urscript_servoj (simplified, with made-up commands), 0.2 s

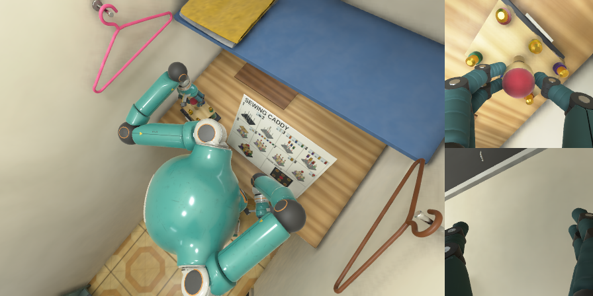R joints 137 -10 -123 102 131 -115 39, 267 -113 109, 17 -99 -1, 35 7 -93, 126, tips 0 -75 146, 12 74 147, -12 74 147. L joints -64 4 93 141 -80 105 131, -100 459 145, 1 1 -100, -100 8 0, 34, tips 0 27 146, 12 -24 147, -12 -25 147. Torso joints 409. Base. Camera 210 -32 1073, -15 28 -95, 99 11 -13
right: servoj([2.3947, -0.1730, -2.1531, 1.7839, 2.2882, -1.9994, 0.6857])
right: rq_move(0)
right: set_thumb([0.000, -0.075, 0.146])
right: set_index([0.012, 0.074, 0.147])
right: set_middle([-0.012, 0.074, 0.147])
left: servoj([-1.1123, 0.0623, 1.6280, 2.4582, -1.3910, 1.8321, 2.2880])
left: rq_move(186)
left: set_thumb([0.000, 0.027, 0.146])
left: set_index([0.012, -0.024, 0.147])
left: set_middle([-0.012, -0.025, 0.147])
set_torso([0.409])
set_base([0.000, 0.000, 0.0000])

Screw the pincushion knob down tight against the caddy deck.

right: servoj([2.3940, -0.1732, -2.1537, 1.7827, 2.2875, -1.9996, 0.6845])
left: servoj([-1.0849, 0.0610, 1.6459, 2.4500, -1.3920, 1.8563, 1.8351])
left: rq_move(222)
left: set_thumb([0.000, 0.009, 0.140])
left: set_index([0.012, -0.012, 0.143])
left: set_middle([-0.012, -0.013, 0.143])
